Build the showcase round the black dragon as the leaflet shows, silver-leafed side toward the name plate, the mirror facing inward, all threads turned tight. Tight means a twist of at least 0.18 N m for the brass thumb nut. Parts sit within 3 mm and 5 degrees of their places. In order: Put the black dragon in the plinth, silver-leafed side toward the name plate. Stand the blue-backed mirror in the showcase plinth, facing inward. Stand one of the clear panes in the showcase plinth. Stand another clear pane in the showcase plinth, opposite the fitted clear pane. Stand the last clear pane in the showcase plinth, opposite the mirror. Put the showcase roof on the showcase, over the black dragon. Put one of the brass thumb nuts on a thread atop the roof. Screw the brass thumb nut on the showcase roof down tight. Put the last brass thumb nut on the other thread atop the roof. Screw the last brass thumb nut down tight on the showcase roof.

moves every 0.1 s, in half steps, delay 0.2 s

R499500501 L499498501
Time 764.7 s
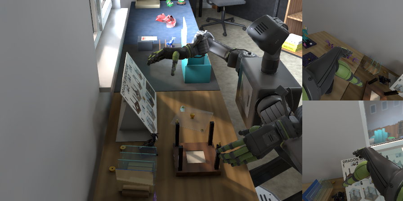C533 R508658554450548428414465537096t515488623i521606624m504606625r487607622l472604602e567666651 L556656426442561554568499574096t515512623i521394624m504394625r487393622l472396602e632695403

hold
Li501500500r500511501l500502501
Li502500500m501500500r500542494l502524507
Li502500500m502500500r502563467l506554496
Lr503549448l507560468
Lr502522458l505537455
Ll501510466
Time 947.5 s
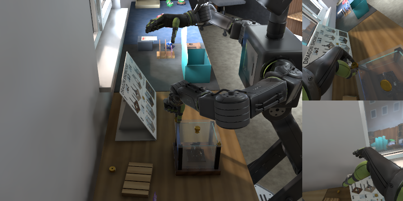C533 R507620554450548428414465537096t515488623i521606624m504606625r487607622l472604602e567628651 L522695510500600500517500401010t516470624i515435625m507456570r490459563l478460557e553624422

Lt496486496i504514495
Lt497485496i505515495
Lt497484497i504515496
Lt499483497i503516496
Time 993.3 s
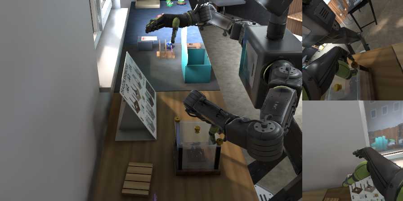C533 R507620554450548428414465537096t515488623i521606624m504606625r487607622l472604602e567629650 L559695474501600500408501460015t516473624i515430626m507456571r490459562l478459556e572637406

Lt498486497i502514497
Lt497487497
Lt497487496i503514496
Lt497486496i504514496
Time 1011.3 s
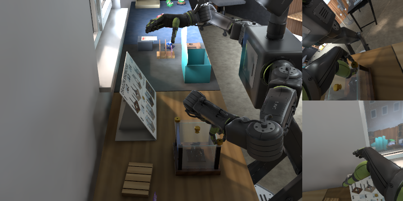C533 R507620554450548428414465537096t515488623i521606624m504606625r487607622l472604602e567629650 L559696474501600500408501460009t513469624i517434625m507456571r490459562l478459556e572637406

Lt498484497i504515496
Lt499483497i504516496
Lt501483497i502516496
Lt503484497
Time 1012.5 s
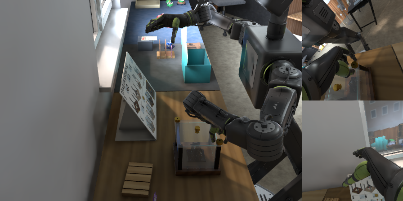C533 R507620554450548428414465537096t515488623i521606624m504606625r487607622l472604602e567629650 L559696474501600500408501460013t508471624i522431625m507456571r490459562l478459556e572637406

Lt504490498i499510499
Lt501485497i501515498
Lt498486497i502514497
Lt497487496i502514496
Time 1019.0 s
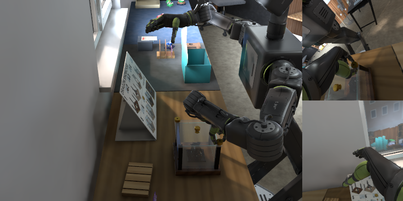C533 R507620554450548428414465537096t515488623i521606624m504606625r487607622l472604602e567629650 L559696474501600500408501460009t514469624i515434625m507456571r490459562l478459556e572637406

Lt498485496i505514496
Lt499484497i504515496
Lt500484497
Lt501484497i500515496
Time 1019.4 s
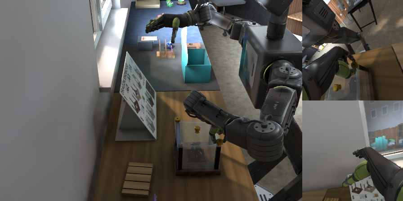C533 R507620554450548428414465537096t515488623i521606624m504606625r487607622l472604602e567629650 L559696474501600500408501460008t509468623i521435625m507456571r490459562l478459556e572637406

Lt498499500i502502500
Lt497501500i502499500
Lt496503500i503497499
Lt499504500i501497499
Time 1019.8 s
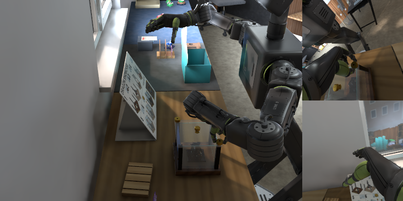C533 R507620554450548428414465537096t515488623i521606624m504606625r487607622l472604602e567629650 L559696473501600500408501460005t504466624i526436626m507456571r490459562l478459556e572637406

Lt504505500i496496500
Lt510506500i490495500
Lt513504500i488496500
Lt510501500i492500500
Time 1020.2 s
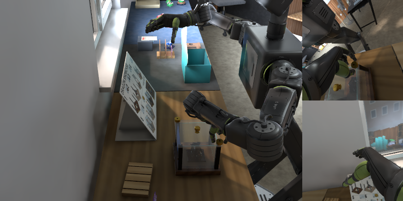C533 R507620554450548428414465537096t515488623i521606624m504606625r487607622l472604602e567629650 L559696474501600500408501460013t507471624i523431625m507456571r490459562l478459556e572637406

Lt506494499i497506500
Lt502487497i501513498
Lt501485497i502515497
Lt498487497i502514497
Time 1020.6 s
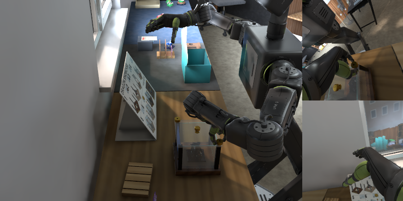C533 R507620554450548428414465537096t515488623i521606624m504606625r487607622l472604602e567629650 L559696474501600500408501460011t516470624i515433625m507456571r490459562l478459556e572637406

hold
Lt498487496i502513496
Lt498487496
Li502513496
hold
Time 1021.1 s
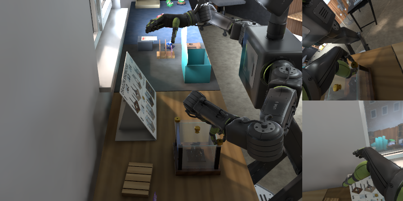C533 R507620554450548428414465537096t515488623i521606624m504606625r487607622l472604602e567629650 L559696474501600500408501460009t515469624i516434625m507456571r490459562l478459556e572637406

Lt499487496
Li503513496
Lt499487496
Lt500501500i501499500
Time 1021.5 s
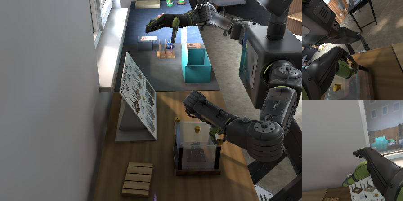C533 R507620554450548428414465537096t515488623i521606624m504606625r487607622l472604602e567629650 L559696474501600500408501460009t513469624i517434625m507456571r490459562l478459556e572637406

Lt500504500i500496500
Lt500505500i500496500
Lt501503500i499497500
Lt502502500i497498500
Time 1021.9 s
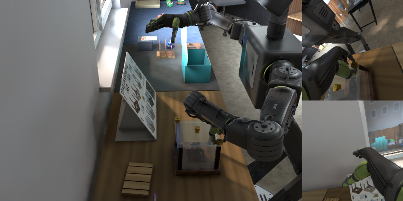C533 R507620554450548428414465537096t515488623i521606624m504606625r487607622l472604602e567629650 L559696474501600500408501460013t513471624i518431625m507456571r490459562l478459556e572637406

Lt504501500
hold
Lt502496499i499504499
Lt501489498i501511498
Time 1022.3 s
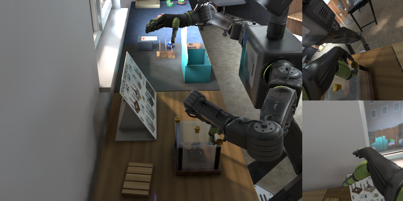C533 R507620554450548428414465537096t515488623i521606624m504606625r487607622l472604602e567629650 L559696474501600500408501460017t516474624i515429625m507456571r490459562l478459556e572637406

Lt501484497i502516497
Lt497486497i502514497
hold
hold
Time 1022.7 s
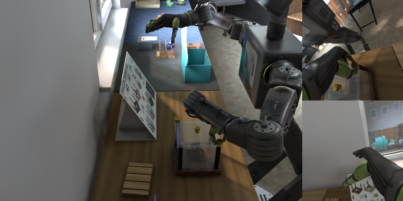C533 R507620554450548428414465537096t515488623i521606624m504606625r487607622l472604602e567629650 L559696474501600500408501460009t516469624i515434625m507456571r490459562l478459556e572637406

Li502513497
hold
hold
hold
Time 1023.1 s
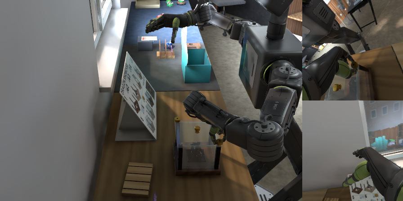C533 R507620554450548428414465537096t515488623i521606624m504606625r487607622l472604602e567629650 L559696474501600500408501460009t514469624i515434625m507456571r490459562l478459556e572637406

hold
Lt499487496
Lt502487497
Lt502494498i501506498
Lt501502500i500498500
Lt500505500i500495500
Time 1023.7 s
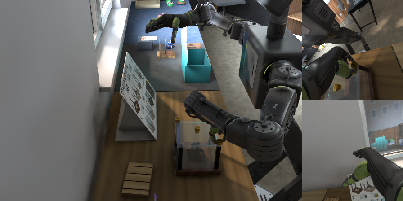C533 R507620554450548428414465537096t515488623i521606624m504606625r487607622l472604602e567629650 L559696474501600500408501460009t514469624i515434625m507456571r490459562l478459556e572637406

hold
Lt500502500
hold
Lt501500500
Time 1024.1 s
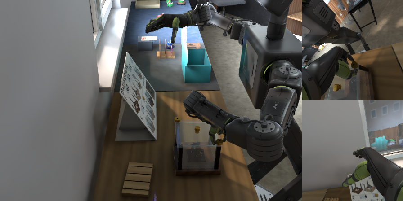C533 R507620554450548428414465537096t515488623i521606624m504606625r487607622l472604602e567629650 L559696474501600500408501460016t514473624i515430625m507456571r490459562l478459556e572637406

Lt500501500
Lt501502500i500502500m499501503r500500502l500500501
Lm499501504r499500502l500500502
Lt500498501i499503500r500501504l501502503
Lt500497501i500505500l501502503
Lt500496500i500505500
Lt500495500i500505500
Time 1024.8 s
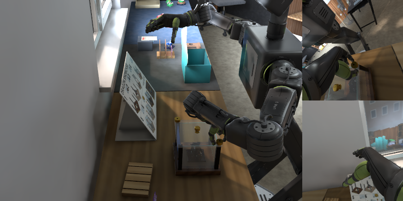C533 R507620554450548428414465537096t515488623i521606624m504606625r487607622l472604602e567629650 L559696474501600500408501460016t515475624i515430625m506457574r490459564l478460558e572637406

Lt500495500i500500499
Lt500499499i500503499
Lt500496498i501507498m500500499r500500499l500500499
Lt500492497i501512497m500500497r500500497l500500497
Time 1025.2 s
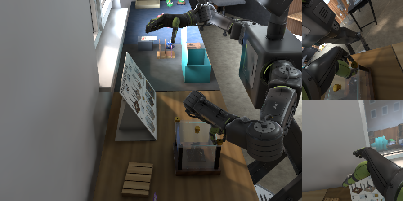C533 R507620554450548428414465537096t515488623i521606624m504606625r487607622l472604602e567629650 L559696474501600500408501460011t515471625i515433626m506457574r491460566l479461560e572637406

Lt501489497i502513497l501500497
Lm500500497r500500497
Lm500500497r499500497l501499497
Lm500500497
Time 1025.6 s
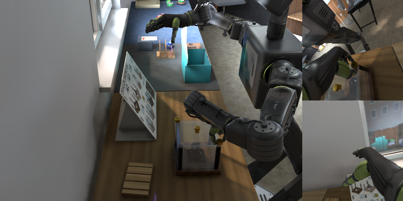C533 R507620554450548428414465537096t515488623i521606624m504606625r487607622l472604602e567629650 L559696474501600500408501460010t515470624i515435625m506456572r491460564l479461557e572637406

Lm500500497r500500497l500500498
Lm500500497r500499497l500500498
hold
Lm500500497r500499497l500499498
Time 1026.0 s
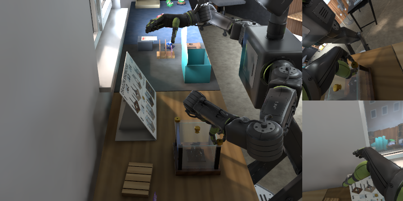C533 R507620554450548428414465537096t515488623i521606624m504606625r487607622l472604602e567629650 L559696474501600500408501460010t515470624i516434625m506456568r490460560l479461554e572637406

hold
hold
Lm500499498r500499499l500499499
hold
hold
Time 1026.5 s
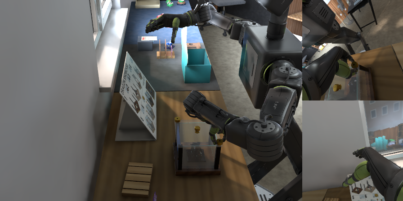C533 R507620554450548428414465537096t515488623i521606624m504606625r487607622l472604602e567629650 L559696474501600500408501460010t515470624i515434625m506456564r490458557l478459551e572637406

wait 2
Lt501492498i501508498m500500501r500500501l500500501
Lt500503500i500497500m500500502r500501502
Lt500505500i500495500m500500503l500501502
Lr500500502l501501502
Lt501502500i499498500m500500502r500500502
Lt502501500m500500502r500500502l501500502
Lt501499500i499501500
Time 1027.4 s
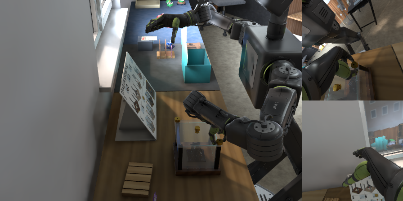C533 R507620554450548428414465537096t515488623i521606624m504606625r487607622l472604602e567629650 L559696474501600500408501460016t515474624i515430625m506455566r490459559l478460553e572637406

Lt501495499i500505499m500500502r500500501
Lt500489498i501512498r500500501l500500501
Lt500485497i502516497
Lt497487497i502515497m500500501r500500501
Li503514497
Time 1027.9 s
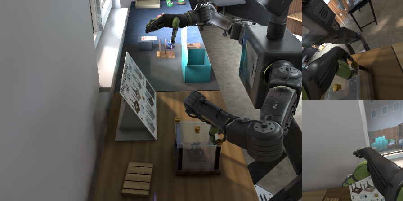C533 R507620554450548428414465537096t515488623i521606624m504606625r487607622l472604602e567629650 L559696474501600500408501460011t516471623i515433625m506456568r491459561l479460555e572637406

Lt497487496
Lt497486497i504514496
Lt497485497i505515496m500500501
Lt497484497i505516496
